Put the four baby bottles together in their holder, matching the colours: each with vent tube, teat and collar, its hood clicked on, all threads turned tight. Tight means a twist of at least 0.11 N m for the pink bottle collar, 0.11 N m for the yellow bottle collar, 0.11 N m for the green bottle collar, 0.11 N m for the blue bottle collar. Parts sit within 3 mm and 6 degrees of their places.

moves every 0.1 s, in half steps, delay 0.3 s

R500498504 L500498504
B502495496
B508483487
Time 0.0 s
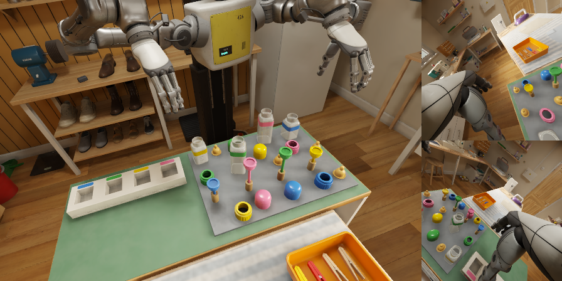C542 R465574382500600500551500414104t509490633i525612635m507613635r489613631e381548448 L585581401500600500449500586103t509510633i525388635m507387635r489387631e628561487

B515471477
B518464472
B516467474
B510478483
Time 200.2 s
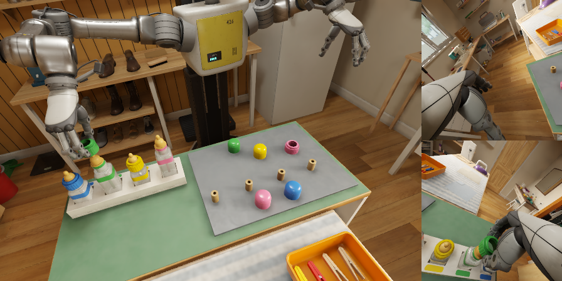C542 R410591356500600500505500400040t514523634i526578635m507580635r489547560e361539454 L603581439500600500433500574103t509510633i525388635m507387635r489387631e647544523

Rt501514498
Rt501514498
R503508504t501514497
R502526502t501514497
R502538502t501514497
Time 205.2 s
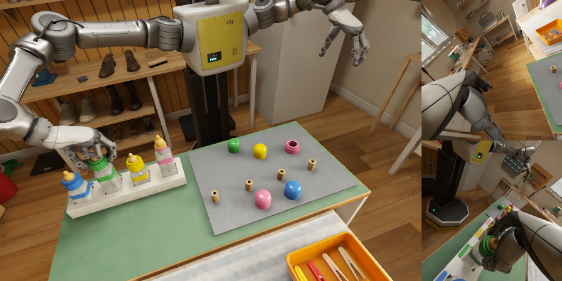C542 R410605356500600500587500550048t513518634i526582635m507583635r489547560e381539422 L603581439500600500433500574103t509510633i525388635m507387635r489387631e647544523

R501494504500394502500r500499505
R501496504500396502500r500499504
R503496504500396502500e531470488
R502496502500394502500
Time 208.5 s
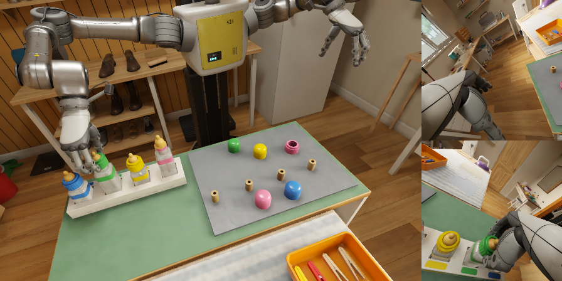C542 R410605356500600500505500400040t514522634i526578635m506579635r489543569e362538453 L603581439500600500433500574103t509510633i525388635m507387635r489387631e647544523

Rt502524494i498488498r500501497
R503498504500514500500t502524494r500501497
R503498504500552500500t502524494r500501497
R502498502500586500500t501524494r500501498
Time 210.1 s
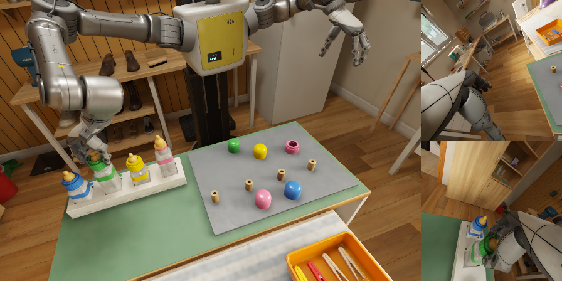C542 R411605356500600499408501538040t514522634i526578635m507578635r489547560e394529415 L603581439500600500433500574103t509510633i525388635m507387635r489387631e647544523

R500498502500604500500t501524494
R501498504500604500500t501524494
R499498504500604498500t501524494
R499498504498602498500t500524494
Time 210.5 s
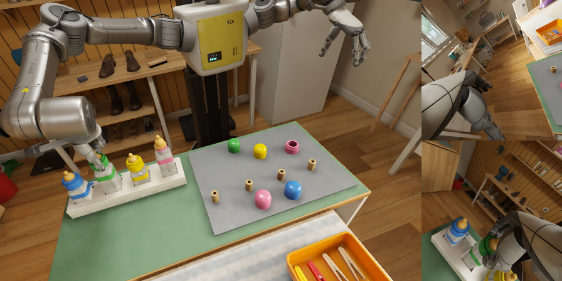C542 R411606356500600500462500593040t514522634i526578635m507578635r489547560e398535409 L603581439500600500433500574103t509510633i525388635m507387635r489387631e647544523

R499498504498602500500t500524494e461512523
R499498504500604500500t500524494
R501498504500604498500t500524494
R501498504498592498500t500516497i499492498m500492498
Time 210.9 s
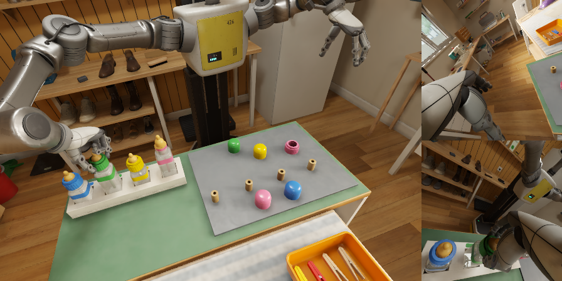C542 R411606356499600500537500593040t514522634i526578635m507578635r489547560e391540413 L603581439500600500433500574103t509510633i525388635m507387635r489387631e647544523

R501498504498554498500t500504500i500498500m500498500
Rt500499500i500501500m500501500
R503498504
Ri500501500m500501500
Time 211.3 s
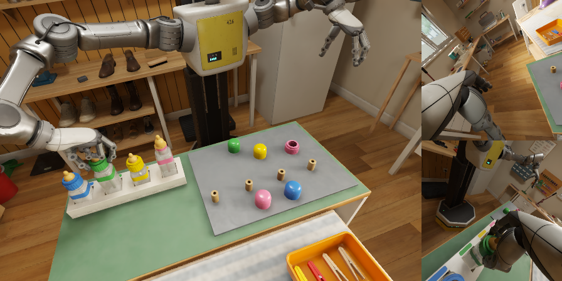C542 R410606356499600501588500547040t514522634i526578635m507578635r489547560e381539422 L603581439500600500432500574103t509510633i525388635m507387635r489387631e647544523

Rt500500499i500501500m500501500
Rt500499500i500502500m500502500
hold
R502498502500488500500t500498500i500503500m500503500
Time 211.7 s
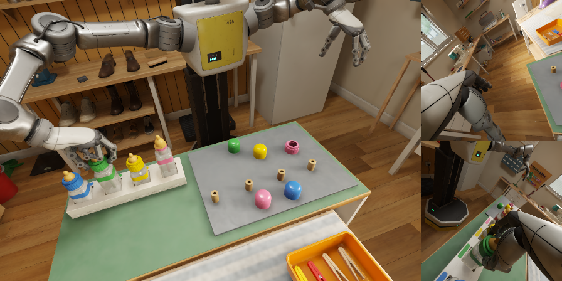C542 R411606356500600501590500545044t514520634i526580636m507580635r489547560e380539423 L603581439500600500432500574103t509510633i525388635m507387635r489387631e647544523

R502498502500448500500t499496500i500505500m500505500r500498504
R502498502500412500500r500499506e563506441
R502498502500398500500t500498500r500499506
R502496502500396500500r500499506
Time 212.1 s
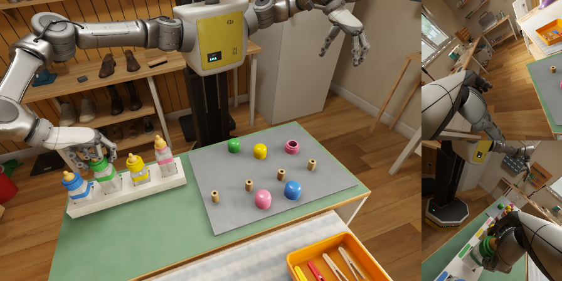C542 R410606356500600500588500548047t513518634i526582636m507582635r489547560e381540422 L603581439500600500433500574103t509510633i525388635m507387635r489387631e647544523

R501496504500394502500
R503494504500394502500r500499503
R503496504500396502500e534470485
R503496504500396502500r500499501
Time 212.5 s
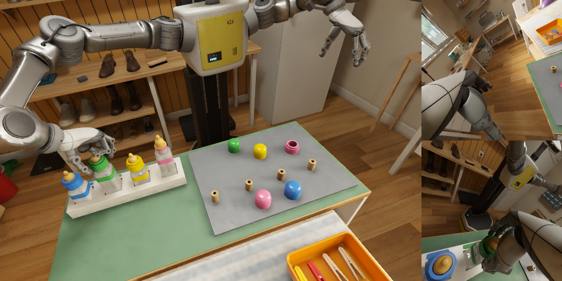C542 R410606356501600500536500593055t513515634i526586636m507586635r489545568e392540412 L603581439500600500433500574103t509510633i525388635m507387635r489387631e647544523

R501496504500394502500
R500496502500394502500
R500496502498394502500
R500496502498396500500
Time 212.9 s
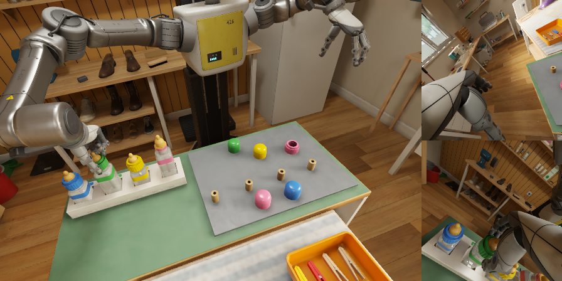C542 R411606356501600500460500592055t513515634i526586636m507586635r489544571e398534410 L603581439500600500433500574103t509510633i525388635m507387635r489387631e647544523

R501496504500396500500e463478541
R502496502500396500500
R502496502500396500500
R501498504498396500500
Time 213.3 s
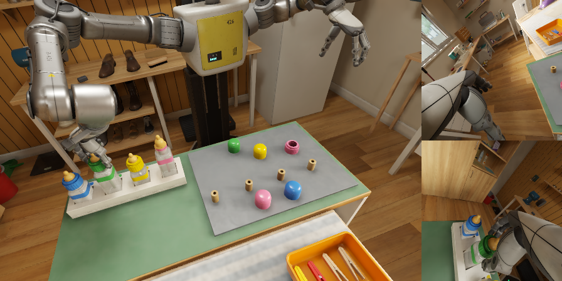C542 R410606356501600500407500536055t513515634i526586636m507586635r489543571e392529416 L603581439500600500433500574103t509510633i525388635m507387635r489387631e647544523

R501498504498396498500
R499498504500398498500
R498496502498398498500
R500498502498398498500t500502500i500498500m500497500
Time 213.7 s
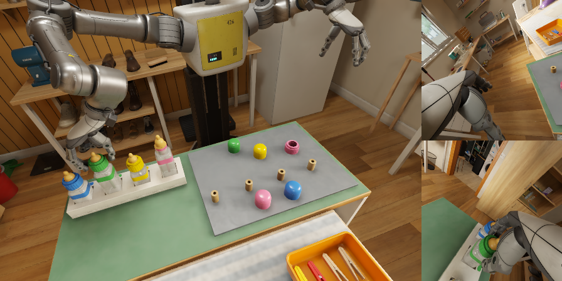C542 R411606356500600501408500460055t513515634i526586636m507586635r489543571e380528429 L603581439500600500432500574103t509510633i525388635m507387635r489387631e647544523

R501498504500398498500t500505500
R499498504499410496500t500501500m500499500
R498496500497448496500t500505500i500497500m500497500
R498496500497482496500t500499500i500499500m500499500
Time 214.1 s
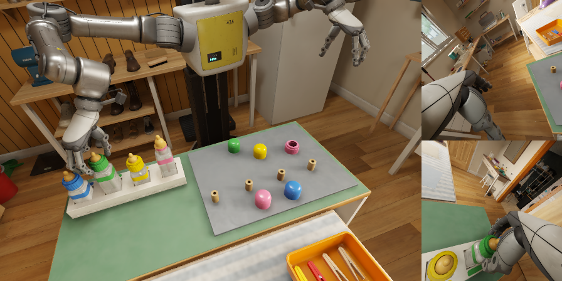C542 R411606356499600501472501404053t513516634i526585636m507585635r489543571e365536448 L603581439500600500432500574103t509510633i525388635m507387635r489387631e647544523

Rm501500500
Rt500501500i500498500m500498500
Rt501504500i500494500m500495500
Rm500495500
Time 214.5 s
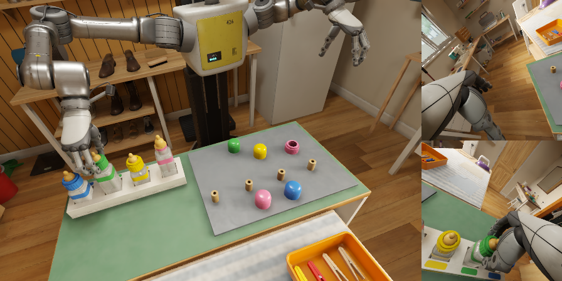C542 R410606356499600500506500400048t513519634i526583636m507583635r489543571e362537452 L603581439500600500432500574103t509510633i525388635m507387635r489387631e647544523

Rt501504500i500494500m500495500
Rt500506499i500497499m500498499
Rt501515498i499494499m500494498r500501497
Rt502524494i498490497m499490496r500500497
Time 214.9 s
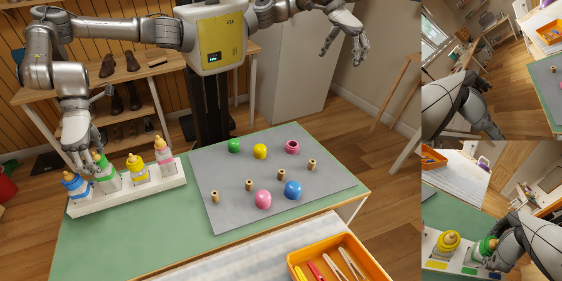C542 R410606356500600500505500400043t514520634i526579636m507579636r489543571e362537453 L603581439500600500433500574103t509510633i525388635m507387635r489387631e647544523

Rt502524494i498489497m499489496r500500497
Rt502524494i499487497m499487496r500500497
Rt502524494i499486497r500500497
Rt502524494r500500497
Rt502524494r500501497
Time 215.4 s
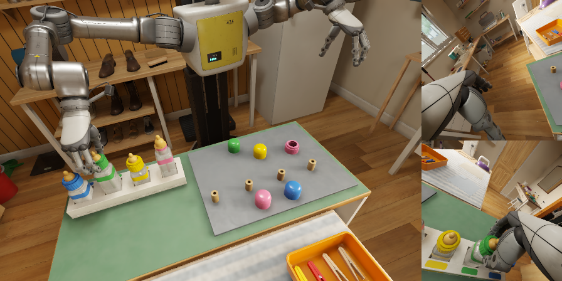C542 R410606356500600500505500400039t514523634i525578635m506578635r489543568e362537453 L603581439500600500432500574103t509510633i525388635m507387635r489387631e647544523

Rt502524494r500501497
R502496502500510500500t502524494m500488497r500501497
R503498504500546500500t501524494r500501498
R503498504500580502500t501524494
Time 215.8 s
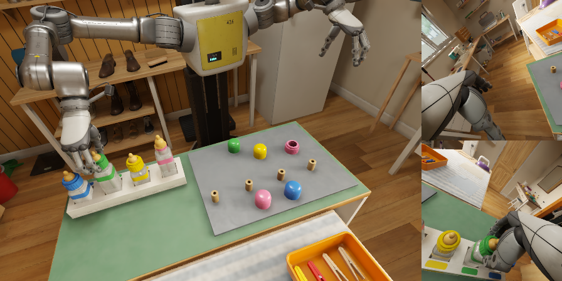C542 R410606356500600500505500400039t514522634i526578635m506578635r489544564e362537453 L603581439500600500432500574103t509510633i525388635m507387635r489387631e647544523

R502498502500598502500t501524494r500501499
R502498500500606502500t501524494r500501499e556468416
R500498502500606502500t501524494
R500498502501606504500t501524494e577466409
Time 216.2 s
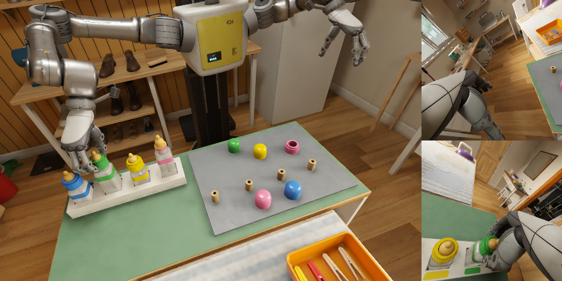C542 R411606356501600501465501406039t514522634i526578635m506578635r489545561e367534445 L603581439500600500432500574103t509510633i525388635m507387635r489387631e647544523

R501498504503606504500t501524494
R503496504502606502500t501524494e580482421
R502498502502604502500t501524494
R500498502500604502500t501524494
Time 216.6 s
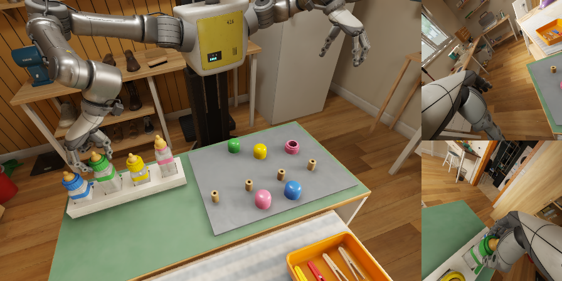C542 R410606356501600500414501450039t514522634i526578635m507578635r489546560e377529432 L603581439500600500433500574103t509510633i525388635m507387635r489387631e647544523

R501498504500606502500t501524494
R501498504502604502500t501524494
R500498502502604500500t501524494m500488496e539526461
R500498502500604500500t501524494
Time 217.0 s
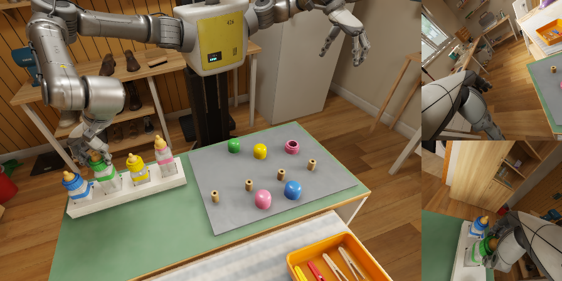C542 R411606356501600500403501525039t514522634i526577635m507578635r489546560e391528418 L603581439500600500433500574103t509510633i525388635m507387635r489387631e647544523

R498498502500604500500t501524494
R499498504500604500500t501525494
R499498504500604500500t501525494
R499498504500604498500t501524494
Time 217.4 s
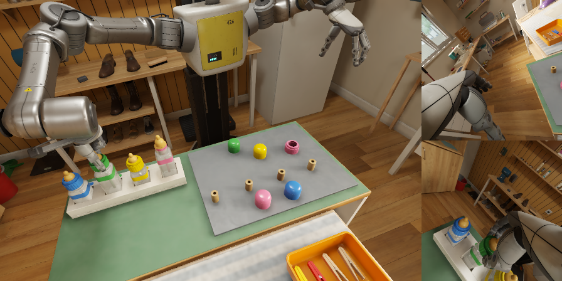C542 R411606356500600500458500591039t514522634i526577635m507578635r489546560e398535409 L603581439500600500433500574103t509510633i525388635m507387635r489387631e647544523

R499498504500604498500t501524494i498487497e465512523
R501498504500604498500t501524494
R501498504500604498500t501525494
R501498504500598498500t501525494
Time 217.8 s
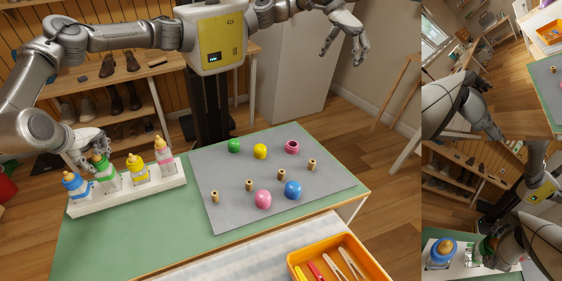C542 R411607356499600500534500594039t514522634i526577635m507578635r489546560e392540412 L603581439500600500433500574103t509510633i525388635m507387635r489387631e647544523

R501496504500562498500t501525494
R501496504498524498500t501525494
R502496502498506498500t501525494i498489498
Rt501525494
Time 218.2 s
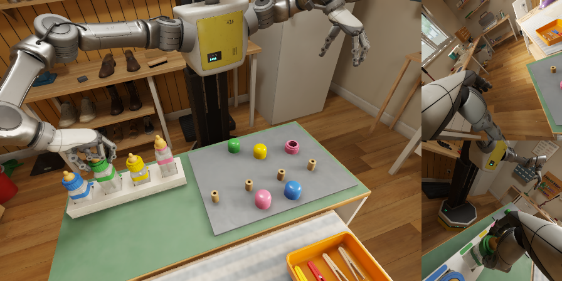C542 R410607356499600501587500549039t514522634i527577635m507578635r489546560e381540422 L603581439500600500432500574103t509510633i525388635m507387635r489387631e647544523

R503496504500504500500t501525494
R501498504500520500500t501525494
R501498504498532500500t501526494
R500496502498526498500t501525494
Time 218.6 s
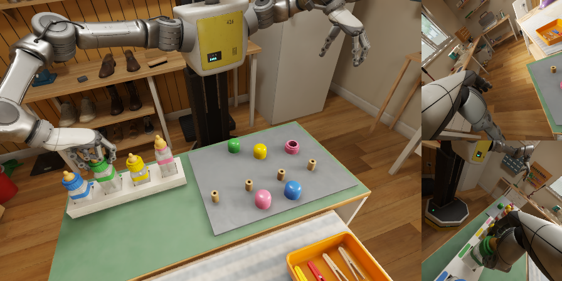C542 R410607356500600501589500545039t514522634i527576635m507578635r489546560e380539423 L603581439500600500432500574103t509510633i525388635m507387635r489387631e647544523

Rt501526494i497491498
R502498500500504500500t501525494m499486496
Rt501525494
Rt501519496i498494499m499489497
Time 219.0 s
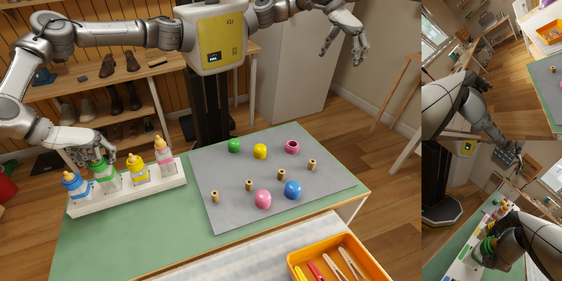C542 R410607356500600500595499531039t514522634i527575635m508579636r489546560e378539426 L603581439500600500432500574103t509510633i525388635m507387635r489387631e647544523

R502496502t500507499i499498499m499496499
Rt500499500i500501500m499500500
R502496502m500501500
hold
Rt500500499i500501500m500501500
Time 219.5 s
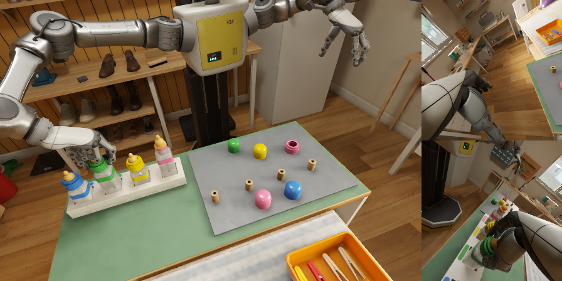C542 R410606356500600501595500531041t514521634i527575635m508580636r489546560e378539426 L603581439500600500432500574103t509510633i525388635m507387635r489387631e647544523

R501494504t500498500i500503500m500503500
R501482504t499495500i500509500m500506500r500499503
R504466503500496500500t499493500i499511500m500507500r500498506
R515444506500474500500t499496500i499507500m499504499r500497507
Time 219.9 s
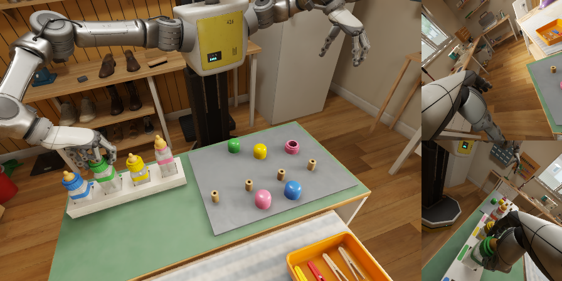C542 R411606356500600501595500530044t513519634i527577636m508581636r489546560e377539426 L603581439500600500432500574103t509510633i525388635m507387635r489387631e647544523

R530430510500448500500t500499500r500499506
R552432513500430500500r500500505
R571444517500422502500r500500503e562478450
R583460521500418502500e568476449
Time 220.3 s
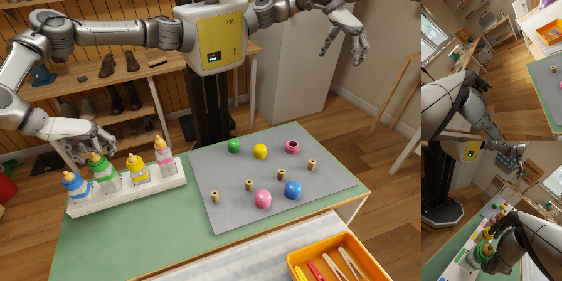C542 R413596357501600500588499548058t512513634i526588636m507588635r489543568e380537424 L603581439500600500432500574103t509510633i525388635m507387635r489387631e647544523

R590474524502418500500r500500501
R592486526502418500500
R592494526500418502500
R592502526500418502500
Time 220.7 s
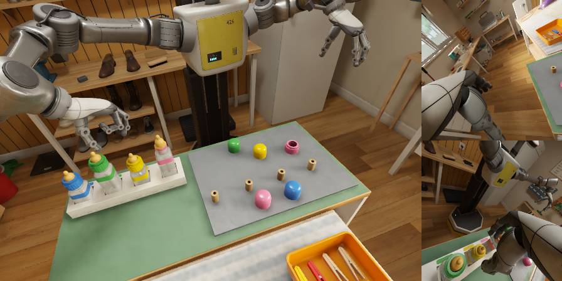C542 R430587360501600500546500589058t513514634i526588636m507588635r489543571e393532414 L603581439500600500432500574103t509510633i525388635m507387635r489387631e647544523

R592506526502418500500t500499500i500501500m500502500e578486462
R592508524502420500500e583474469
R590510524500420500500i500501500e585470473
R590512526500420500500e588466480
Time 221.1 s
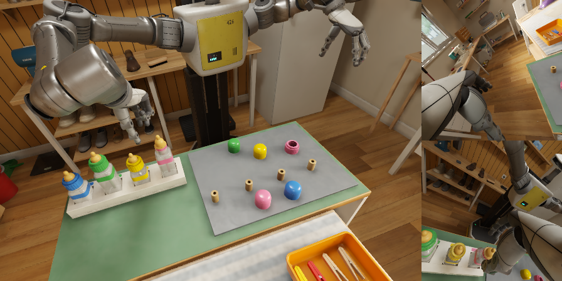C542 R450588365500600500486500599058t512513634i526588636m507588635r489544571e407529406 L603581439500600500432500574103t509510633i525388635m507387635r489387631e647544523

R590514526500420500500e591468484
R590514524500420500500e589472488
R590514522500420498500e590468494
R588514523500420498500e585474499
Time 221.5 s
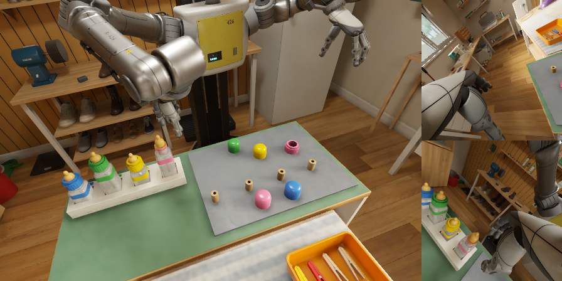C542 R467590370500600500437500578060t512513634i526589636m507589635r489544571e420524403 L603581439500600500432500574103t509510633i525388635m507387635r489387631e647544523

R588512525500420500500e577484500
R588512525500420498500e571490501
R588514523500420498500e565490502
R588514525500418498500e563492504
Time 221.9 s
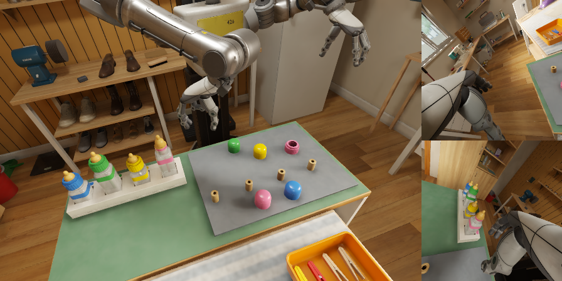C542 R489594375500600501402499520060t512513634i526589636m507589635r489544571e442516402 L603581439500600500432500574103t509510633i525388635m507387635r489387631e647544523

R588514525498420498500e557494507
R586514523498420498500e551496507
R586514523500420498500e545496506
R586514523500420498500e539500505
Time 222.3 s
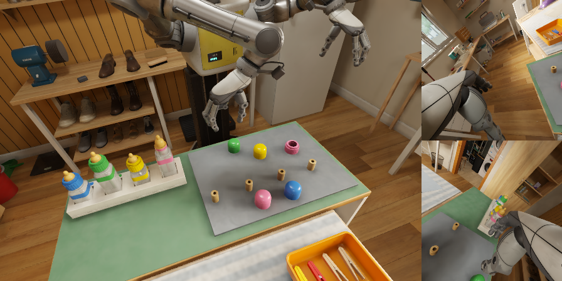C542 R509598380499600500408500460060t512513634i526589636m507589635r489544571e456514403 L603581439500600500432500574103t509510633i525388635m507387635r489387631e647544523

R586516523500420498500e530516496
R586518523500420498500e523520493
R585522521499420496500e522518495
R583526521501420496500e517520494
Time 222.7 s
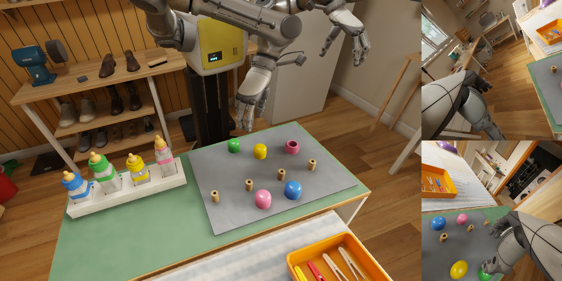C542 R526601384499600500441499419060t512513634i526589636m507589635r489544571e463513405 L603581439500600500432500574103t509510633i525388635m507387635r489387631e647544523

R580532522502420498500
R575542518499420496500
R569552515499420496500
R554562513501428496500
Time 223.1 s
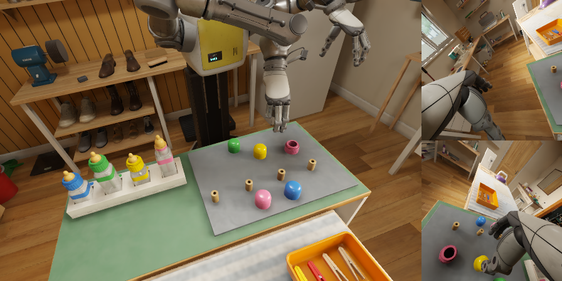C542 R547607390498600500506500400060t512513634i526589636m507589635r489544571e469518403 L603581439500600500432500574103t509510633i525388635m507387635r489387631e647544523

R538566509501440496500
R517556504501464496500
R502538500
R496520501
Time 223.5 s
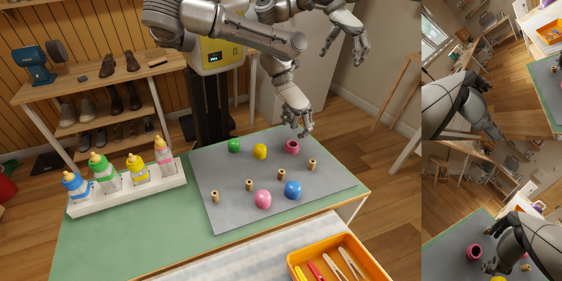C542 R560620393499600500557501418060t512513634i526589636m507589635r489544571e470528399 L603581439500600500432500574103t509510633i525388635m507387635r489387631e647544523

hold
hold
hold
hold
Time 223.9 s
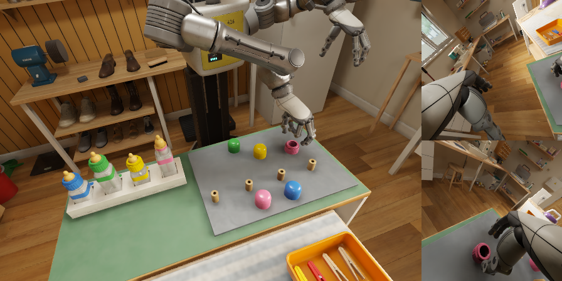C542 R561626393500600500561500421060t512513634i526589636m507589635r489544571e470532398 L603581439500600500433500574103t509510633i525388635m507387635r489387631e647544523

hold
R494498499
R494498497
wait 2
R496500503
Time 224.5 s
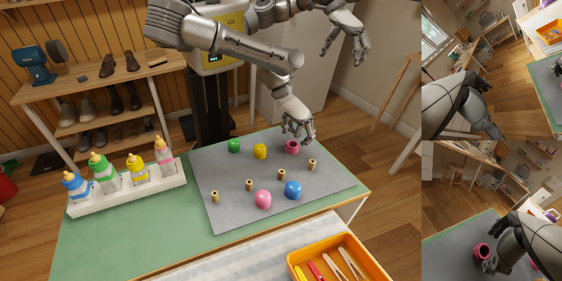C542 R560626393500600500561500421060t512513634i526589636m507589635r489544571e470532398 L603581439500600500433500574103t509510633i525388635m507387635r489387631e647544523

R496510503
R496522501t500502500i500498500m500499500
R496538501t501505500i500495500m500495500
R496546501t501509500i500492500m500492500e516528496
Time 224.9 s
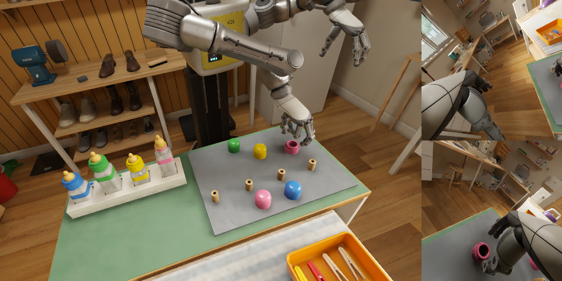C542 R560627393500600500561500421060t512513634i526589636m507589635r489544571e470533398 L603581439500600500433500574103t509510633i525388635m507387635r489387631e647544523

R498542500t502510500i500490500m500490500
R498528500t501509500i500494500m500490500
R498514502t500498500i500498500m500495500
Rt500502499i499497499m500501499
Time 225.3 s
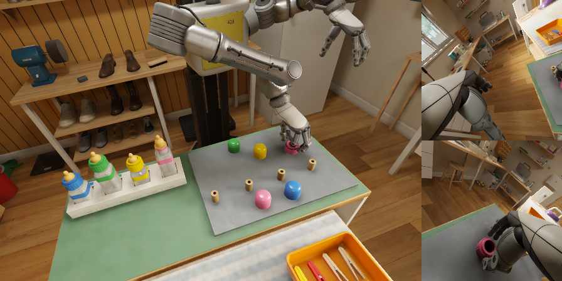C542 R560635392500600501561501421047t513519634i526582636m507583635r489544571e472537397 L603581439500600500432500574103t509510633i525388635m507387635r489387631e647544523

Rt501509498i499495499m500500499r500500497
Rt501516497i499493499m500497499
R496496501t501514498m500495499r500500497
R496486501t501513498i499491499m500494499r500500497
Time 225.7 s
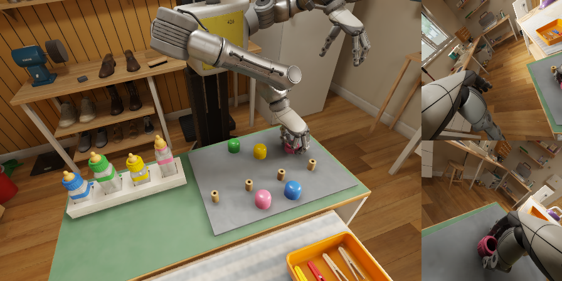C542 R560638393500600500561500421041t514521634i526579635m507579635r489544571e473539397 L603581439500600500432500574103t509510633i525388635m507387635r489387631e647544523

R492470501t501513498i499490498r500500497
R477448497500502500500t501513498r500500497
R457432492500504500500t501513497i499491498r500501497
R434430489500506500500t501514498r500501497
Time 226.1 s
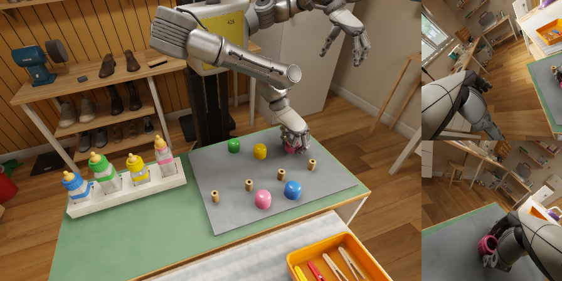C542 R560635392500600500561500421040t514523634i526579636m507578635r489544566e472537397 L603581439500600500433500574103t509510633i525388635m507387635r489387631e647544523

R417438485500506500500t501514498r500501497
R407448482500506500500t501514498
R405454480500508502500t501514497r500501498e407468510
R403458481500508502500t501514497i499492499e407470516
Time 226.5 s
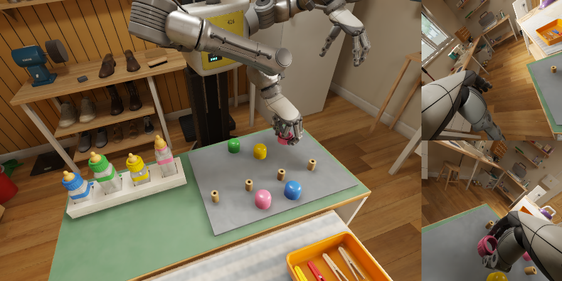C542 R550623390501600500558500419040t514522634i526578635m507577635r489545563e462529397 L603581439500600500433500574103t509510633i525388635m507387635r489387631e647544523

R401460481500508502500t501514497r500501499e402474521
R399462481502508502500t501514497e400482525
R401462481502508502500t501514497e399488529
R401462481500508502500t500514497e399494533
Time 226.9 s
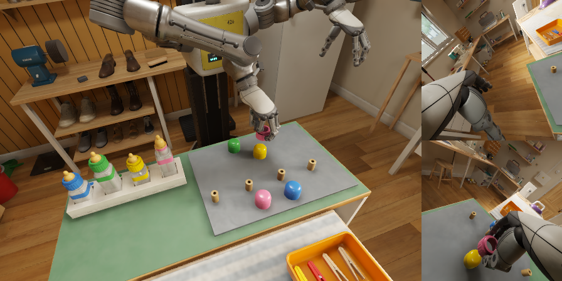C542 R527612385500600499553499415039t514522634i526579636m507578635r489546560e436520401 L603581439500600500433500574103t509510633i525388635m507387635r489387631e647544523

R401462481500508500500t500513497e401496541
R403462481500508500500t500513497e403500545
R403462483500506502500t500514497e406506549
R403460481500506502500t500514497e410510552
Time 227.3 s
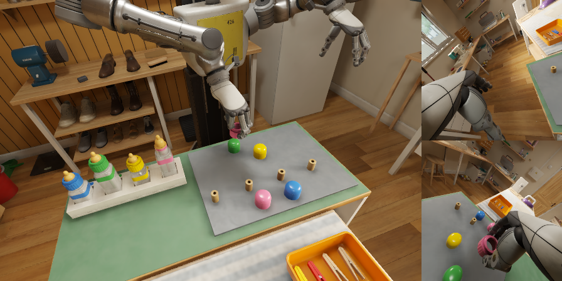C542 R508605381500600500549500413039t514523634i526579636m507578635r489546560e418518406 L603581439500600500433500574103t509510633i525388635m507387635r489387631e647544523

R401462481500508502500t500514498e415516556
R403462483500508500500t500514498e421520559
R405462482500508500500t500514498
R403464481500508502500t500514497
